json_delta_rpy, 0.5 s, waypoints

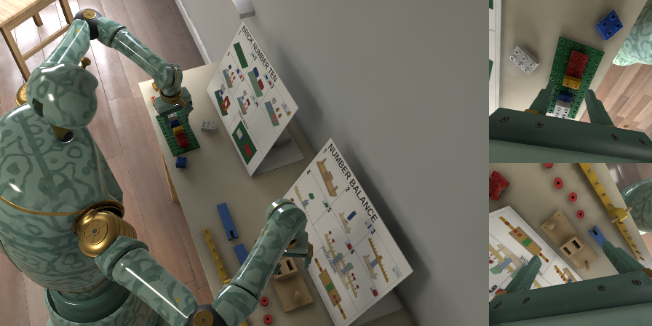R 456 -418 165, 1 0 -100, -81 58 0, 110. L 461 217 71, 1 1 -100, -100 5 -1, 55. Base. Camera 94 -888 1374, 29 52 -80, 86 -51 -2

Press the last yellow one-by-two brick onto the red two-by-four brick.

{"right": {"position": {"x": -0.2, "y": 0.1, "z": 0.0}}, "left": {"position": {"x": 13.9, "y": 111.9, "z": 15.9}, "rotation": {"roll": -0.4, "pitch": -0.2, "yaw": 40.8}}}
